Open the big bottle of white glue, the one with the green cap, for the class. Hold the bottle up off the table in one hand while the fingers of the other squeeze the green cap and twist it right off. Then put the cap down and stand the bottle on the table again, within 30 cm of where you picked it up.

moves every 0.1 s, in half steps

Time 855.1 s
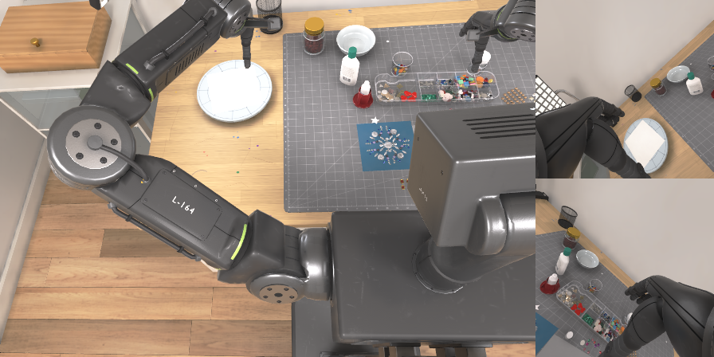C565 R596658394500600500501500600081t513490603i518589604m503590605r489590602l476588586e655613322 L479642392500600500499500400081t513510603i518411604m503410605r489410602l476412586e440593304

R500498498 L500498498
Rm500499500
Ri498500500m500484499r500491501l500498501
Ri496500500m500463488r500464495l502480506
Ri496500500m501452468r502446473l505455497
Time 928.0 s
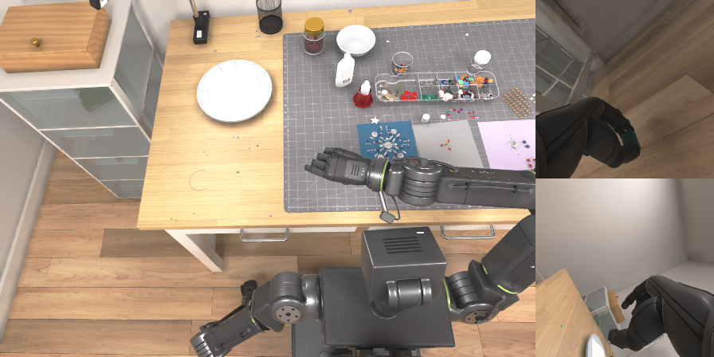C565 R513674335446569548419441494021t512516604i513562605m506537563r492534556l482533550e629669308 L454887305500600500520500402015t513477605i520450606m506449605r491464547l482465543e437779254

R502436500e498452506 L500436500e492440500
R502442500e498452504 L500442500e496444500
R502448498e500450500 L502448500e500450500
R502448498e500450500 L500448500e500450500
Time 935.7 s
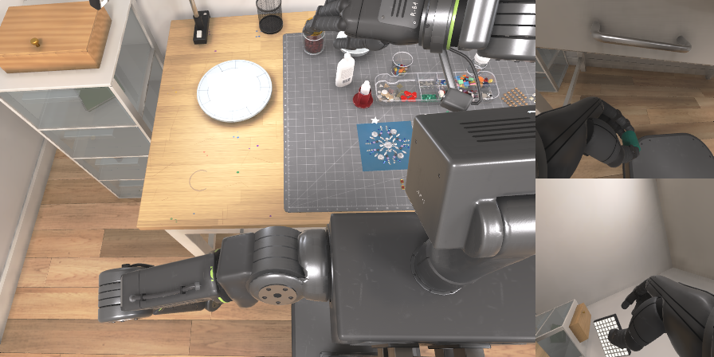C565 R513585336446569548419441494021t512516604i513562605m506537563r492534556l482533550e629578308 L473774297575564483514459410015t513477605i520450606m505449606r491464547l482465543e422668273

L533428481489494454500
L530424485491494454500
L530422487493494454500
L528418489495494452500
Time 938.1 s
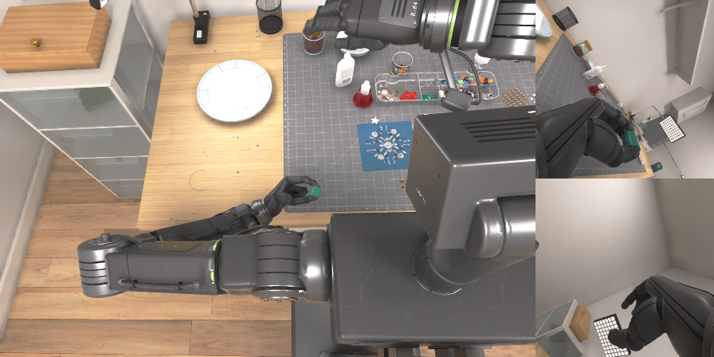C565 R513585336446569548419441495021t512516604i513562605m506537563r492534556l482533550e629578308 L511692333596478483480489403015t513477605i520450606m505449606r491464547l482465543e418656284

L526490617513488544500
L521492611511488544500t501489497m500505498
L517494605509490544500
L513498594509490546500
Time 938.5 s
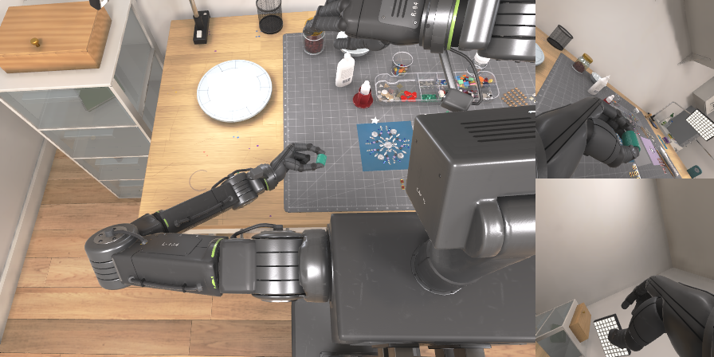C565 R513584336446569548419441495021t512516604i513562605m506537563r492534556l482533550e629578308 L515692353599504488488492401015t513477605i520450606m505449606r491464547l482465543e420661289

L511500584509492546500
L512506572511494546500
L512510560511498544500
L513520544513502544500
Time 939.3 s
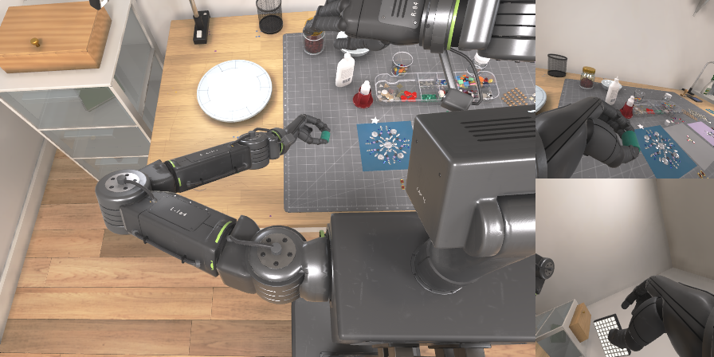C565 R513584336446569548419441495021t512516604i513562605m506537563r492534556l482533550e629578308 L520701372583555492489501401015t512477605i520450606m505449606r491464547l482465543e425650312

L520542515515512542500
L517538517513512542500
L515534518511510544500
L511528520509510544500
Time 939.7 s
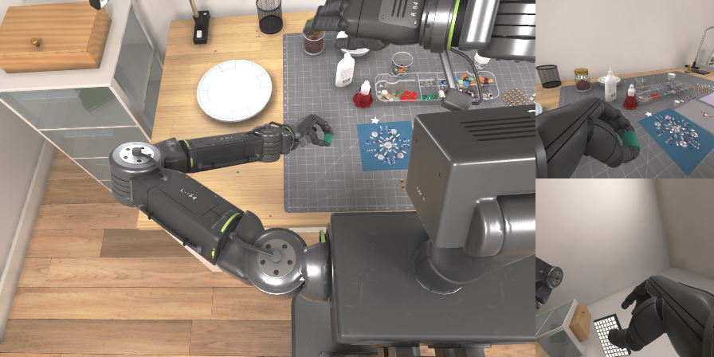C565 R513584336446569548419441495021t512516604i513562605m506537563r492534556l482533550e629578308 L522709375566575491481505402015t512477605i520450606m505449606r491464547l482465543e431644323

L505522524507510546500
L501516524503510546500e558434560
L499512524501510544500e564432556
L499522520501506532500e551466544
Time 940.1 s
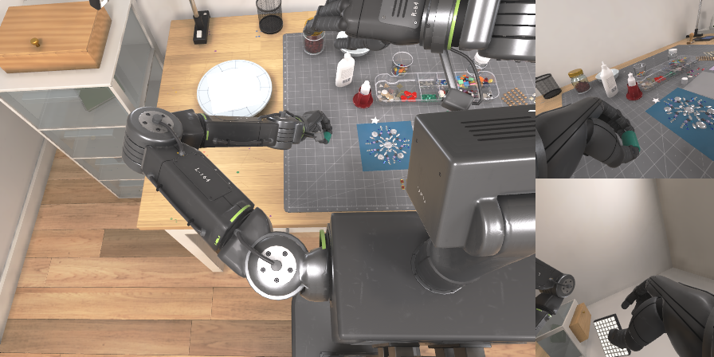C565 R513584336446569548419441494021t512516604i513562605m506537563r492534556l482533550e629578308 L522713379543590490474502403015t512477605i520450606m505449606r491464547l482465543e441633333

L500536516e527510527
L500542510e508540512
L500540504e498544504
L500528502e496538500
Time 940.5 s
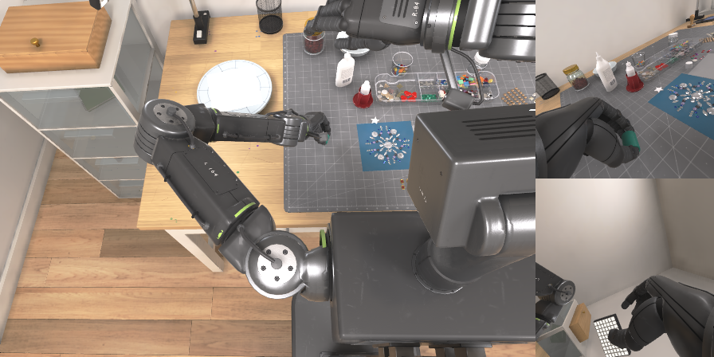C565 R513585336446569548419441494021t512516604i513562605m506537563r492534556l482533550e629578308 L521720382536593490473500404015t512477605i520450606m505449606r491464547l482465543e444637337

L500518500e496528498
Le500518500
hold
hold
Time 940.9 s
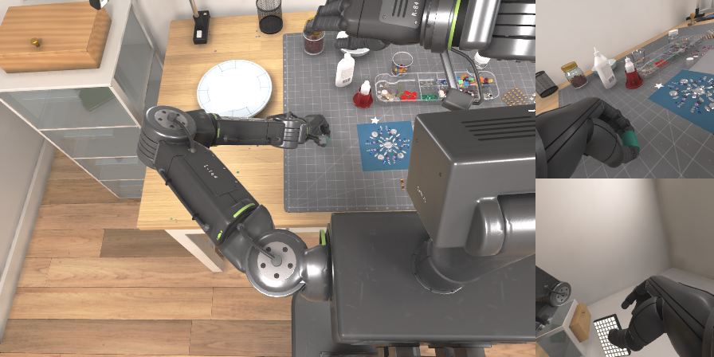C565 R513584336446569548419441494021t512516604i513562605m506537563r492534556l482533550e629578308 L521722382536593490473500404015t512477605i520450606m505449606r491464547l482465543e443640336

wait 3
L502498498
hold
hold
L502504498
L502510498
L502514498
L500514498
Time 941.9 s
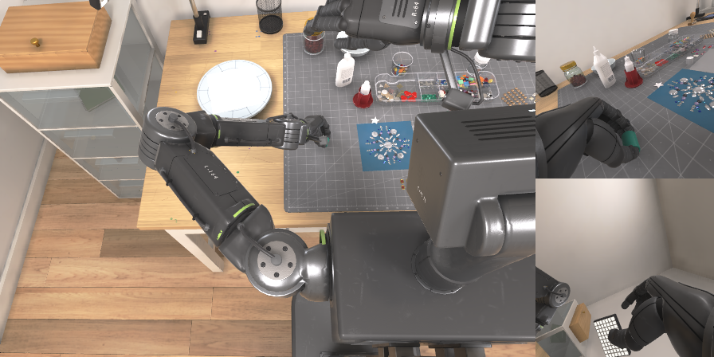C565 R513584336446569548419441494021t512516604i513562605m506537563r492534556l482533550e629578308 L522724382536593490473500404015t512477605i520450606m505449606r491464547l482465543e443641337

L500510498
L500506498
hold
hold
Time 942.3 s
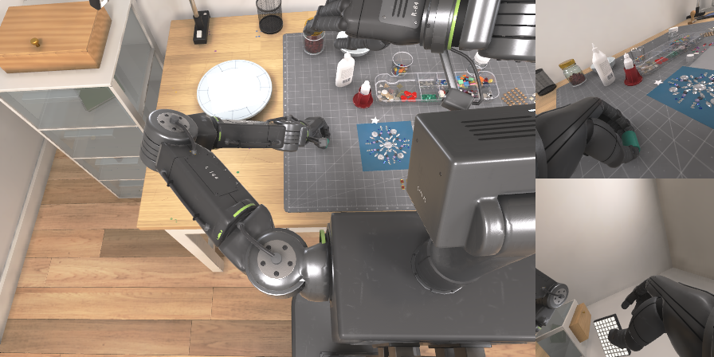C565 R513584336446569548419441494021t512516604i513562605m506537563r492534556l482533550e629578308 L521725382536593490473500404015t512477605i520450606m505449606r491464547l482465543e443643337

hold
L502500498t502492498i499504499m500504498
L502502498t501497499i500501499m500501499
Lt500501500i500499500m500499500
L500500498t500501500i500499500m500498500
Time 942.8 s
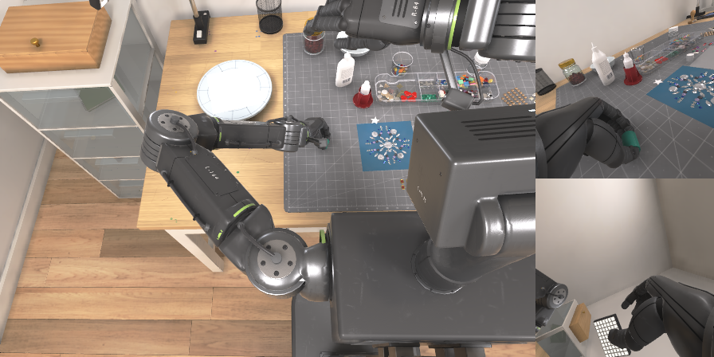C565 R513584336446569548419441494021t512516604i513562605m506537563r492534556l482533550e629578308 L522726382536593490473500404017t513478604i520449606m505448605r491464547l482465543e443643337

Lt500502500i500498500m500498500
Lt500503500i500497500m500497500
Lt500506500i500493500m500493500r500501501l500500501
Lt500510500i500487500m500489500r500501504l500501503
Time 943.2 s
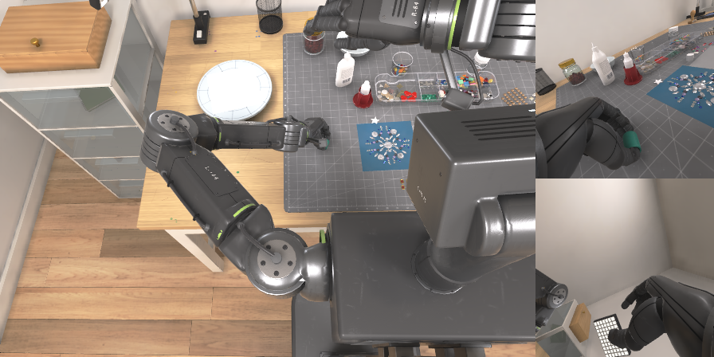C565 R513584336446569548419441494021t512516604i513562605m506537563r492534556l482533550e629578308 L521726382536593490473500404023t513481605i520446606m505444605r491464548l482465543e443643337

Lt500513500i500484499m500486500r500501503
Lt500508500r500501506l501502503
Lt500503500l501501503
Li500498500l501501503
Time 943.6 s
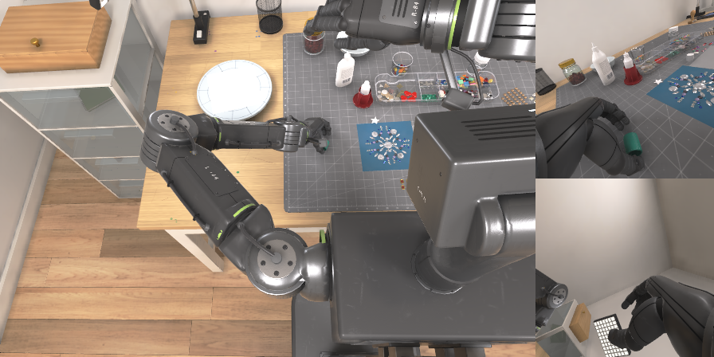C565 R513584336446569548419441494021t512516604i513562605m506537563r492534556l482533550e629578308 L521726382536593490473500404048t512492605i520430605m505431606r492466553l482467547e443643337

Lr500500502l500500502
hold
L500494496i500501500l500500501
L500486494
L498468492e492484492
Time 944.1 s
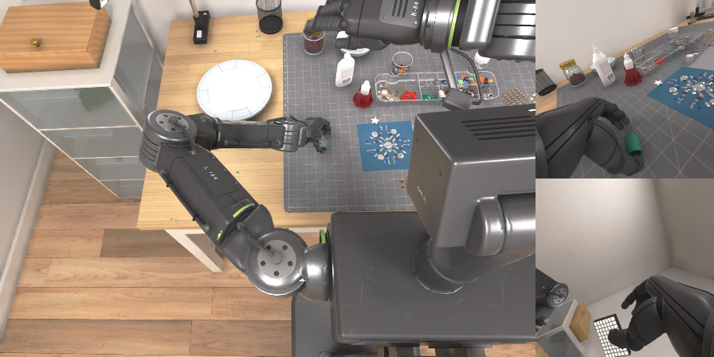C565 R513584336446569548419441494021t512516604i513562605m506537563r492534556l482533550e629578308 L521724382536593490473500404048t512491605i520430605m505431606r492466555l482467550e443643336

L496452494e488478488
L490434496e477466477
L478420495e467462465
L462416493e457468451
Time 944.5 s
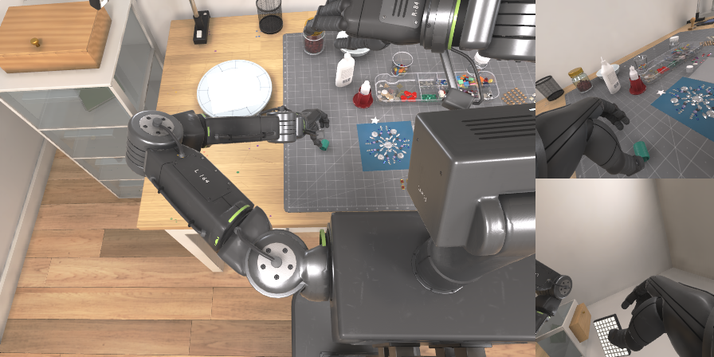C565 R513584336446569548419441494021t512516604i513562605m506537563r492534556l482533550e629578308 L519713381536593491473501404048t512491605i520431605m505430606r492466555l482467550e439638332

L448422492e452474440
L444432492e454482439
L444442494e456496439
L450452494e466504447
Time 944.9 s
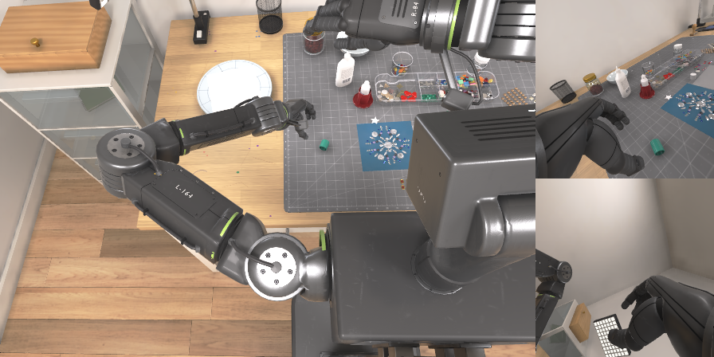C565 R513584335446569548419441494021t512516604i513562605m506537563r492534556l482533550e629578308 L509701380536593490473501404048t512491605i520431605m505430606r492466555l482467550e430634321

L456460495e473504455
L472474495
hold
hold
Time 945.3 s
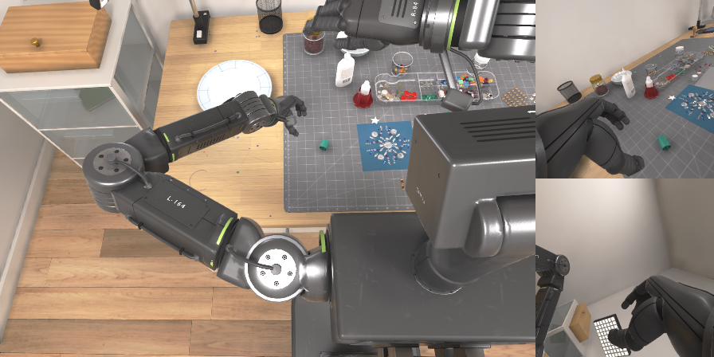C565 R513584336446569548419441494021t512516604i513562605m506537563r492534556l482533550e629578308 L504697380537593490473501404048t512491605i520431605m505430606r492466555l482467550e427635315

hold
hold
hold
hold
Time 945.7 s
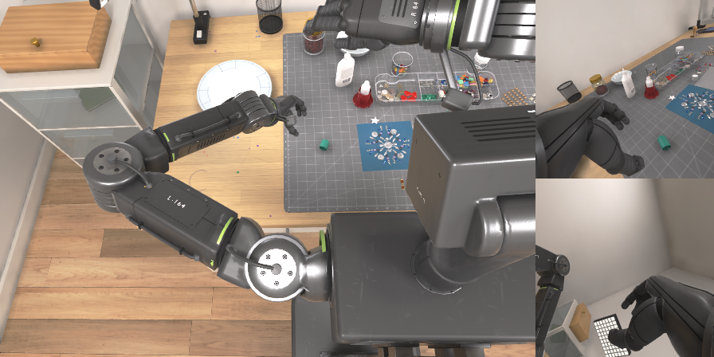C565 R513584336446569548419441494021t512516604i513562605m506537563r492534556l482533550e629578308 L504697380536593490473500404048t512491605i520431605m505430606r492466555l482467550e427635315

hold
hold
hold
hold
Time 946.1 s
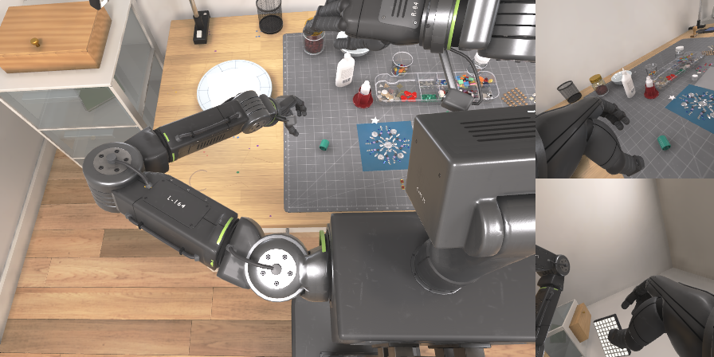C565 R513584336446569548419441494021t512516604i513562605m506537563r492534556l482533550e629578308 L504697380536593490473500404048t512491605i520431605m505430606r492466555l482467550e427635315

done
